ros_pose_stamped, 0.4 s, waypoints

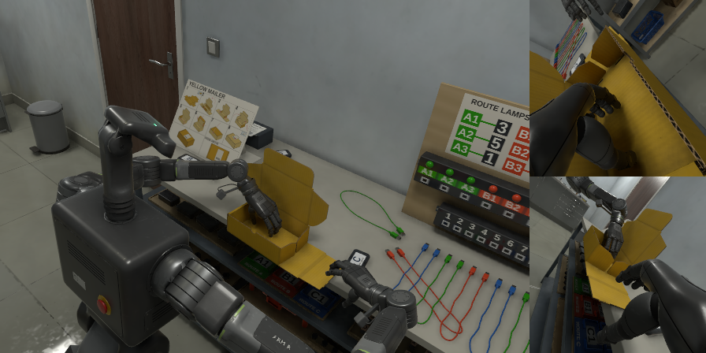R 445 -355 906, 18 51 -84, 27 80 54, 83, tips 15 0 126, 21 96 127, 4 100 126, -12 100 121, -28 100 105. L 536 -1 868, 18 -4 -98, 6 100 -3, 69, tips 14 -5 124, 21 -90 126, 4 -89 126, -13 -90 122, -27 -89 109. Base. Camera -365 -675 1805, 67 51 -54, 64 -77 7
right_pose: {position: {x: 0.4448, y: -0.3553, z: 0.9059}, orientation: {x: 0.157, y: 0.947, z: 0.275, w: 0.047}}
right_gripper: {position: 0.0830}
right_thumb: {thumb_x: 0.0152, thumb_y: 0.0000, thumb_z: 0.1261}
right_index: {index_x: 0.0211, index_y: 0.0959, index_z: 0.1266}
right_middle: {middle_x: 0.0042, middle_y: 0.1001, middle_z: 0.1256}
right_ring: {ring_x: -0.0123, ring_y: 0.0996, ring_z: 0.1214}
right_little: {little_x: -0.0279, little_y: 0.0996, little_z: 0.1047}
left_pose: {position: {x: 0.5359, y: -0.0007, z: 0.8682}, orientation: {x: 0.026, y: 0.995, z: -0.016, w: 0.093}}
left_gripper: {position: 0.0695}
left_thumb: {thumb_x: 0.0143, thumb_y: -0.0049, thumb_z: 0.1242}
left_index: {index_x: 0.0215, index_y: -0.0896, index_z: 0.1255}
left_middle: {middle_x: 0.0042, middle_y: -0.0892, middle_z: 0.1255}
left_ring: {ring_x: -0.0129, ring_y: -0.0902, ring_z: 0.1219}
left_little: {little_x: -0.0270, little_y: -0.0886, little_z: 0.1093}
base: {forward: 0.0000, left: 0.0000, turn_left: 0.000}

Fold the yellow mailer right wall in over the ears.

right_pose: {position: {x: 0.4439, y: -0.3536, z: 0.8903}, orientation: {x: 0.160, y: 0.941, z: 0.296, w: 0.051}}
right_gripper: {position: 0.0798}
right_thumb: {thumb_x: 0.0154, thumb_y: -0.0005, thumb_z: 0.1247}
right_index: {index_x: 0.0211, index_y: 0.0940, index_z: 0.1251}
right_middle: {middle_x: 0.0042, middle_y: 0.0933, middle_z: 0.1253}
right_ring: {ring_x: -0.0123, ring_y: 0.0928, ring_z: 0.1214}
right_little: {little_x: -0.0277, little_y: 0.0951, little_z: 0.1068}
left_pose: {position: {x: 0.5352, y: 0.0024, z: 0.8575}, orientation: {x: 0.024, y: 0.996, z: -0.022, w: 0.087}}
left_gripper: {position: 0.0781}
left_thumb: {thumb_x: 0.0210, thumb_y: 0.0036, thumb_z: 0.1238}
left_index: {index_x: 0.0214, index_y: -0.0898, index_z: 0.1255}
left_middle: {middle_x: 0.0042, middle_y: -0.0894, middle_z: 0.1255}
left_ring: {ring_x: -0.0128, ring_y: -0.0904, ring_z: 0.1219}
left_little: {little_x: -0.0277, little_y: -0.0909, little_z: 0.1087}
base: {forward: 0.0002, left: 0.0001, turn_left: 0.000}
